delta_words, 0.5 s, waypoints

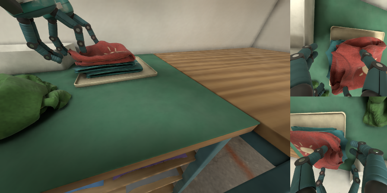R -224 59 310, 14 94 31, -91 24 -32, 56, tips 0 -37 145, 12 36 147, -12 36 147. L -257 57 429, 13 95 30, 91 -23 33, 109, tips 0 64 146, 12 -61 147, -12 -63 147. Base. Head 6 36. Camera 146, 0 58 81, 100 0 0

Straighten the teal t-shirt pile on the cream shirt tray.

R right 26 up 47 near 12 close 1t500499500i500500500m500500500 L left 2 up 39 near 5 tipnear 4 ccw 3 tipleft 1 open 17t500511500i500487499m500489499 B500500500
